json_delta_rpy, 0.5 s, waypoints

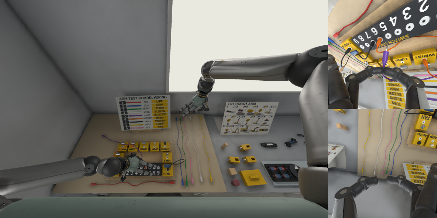R 596 -213 287, 0 0 -100, -25 97 0, 16, tips 0 -18 129, 23 103 129, 0 16 130, -23 103 129. L 338 136 124, 36 -39 -85, 56 82 -14, 0, tips 0 9 129, 23 -103 128, 0 -5 132, -23 -103 128. Base. Head 0 49. Camera 133 0 843, 66 0 -75, 0 -100 0

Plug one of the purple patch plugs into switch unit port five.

{"right": {"position": {"x": 0.1, "y": 0.2, "z": 0.0}, "thumb": {"thumb_x": 0.0, "thumb_y": 0.3, "thumb_z": -0.1}, "index": {"index_x": 0.0, "index_y": 0.1, "index_z": 0.3}, "middle": {"middle_x": 0.0, "middle_y": 0.1, "middle_z": -0.1}, "ring": {"ring_x": 0.0, "ring_y": 0.1, "ring_z": 0.3}}, "left": {"position": {"x": -0.4, "y": -0.7, "z": -35.0}, "rotation": {"roll": -0.4, "pitch": -0.7, "yaw": -0.1}, "thumb": {"thumb_x": 0.0, "thumb_y": -8.0, "thumb_z": -5.2}, "index": {"index_x": 0.0, "index_y": -0.6, "index_z": -0.6}, "middle": {"middle_x": 0.0, "middle_y": 13.5, "middle_z": -9.1}, "ring": {"ring_x": 0.0, "ring_y": 0.1, "ring_z": 0.7}}, "head": {"pan": 0.1, "tilt": 0.0}}
